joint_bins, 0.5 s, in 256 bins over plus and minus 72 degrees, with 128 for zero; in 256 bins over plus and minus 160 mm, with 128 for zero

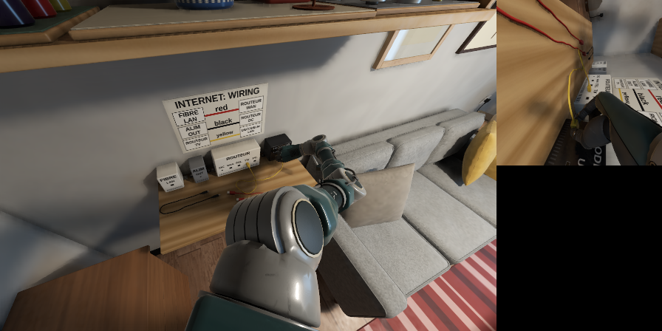R joints -46 40 69 45 118 -77 -157, 69 -729 53, 50 -50 -71, 73 68 4, 2, tips 16 34 125, 16 59 126, 7 45 63, -10 43 55, -22 42 51. Torso joints 830. Base. Head -75 48. Camera 69 -83 690, 17 -64 -75, -97 -26 0

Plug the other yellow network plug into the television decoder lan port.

132 133 127 118 129 124 125 0 129 129 128 128 128 129 128 128 128 128 128 128 128 128 128 128 128 128 128 128 128
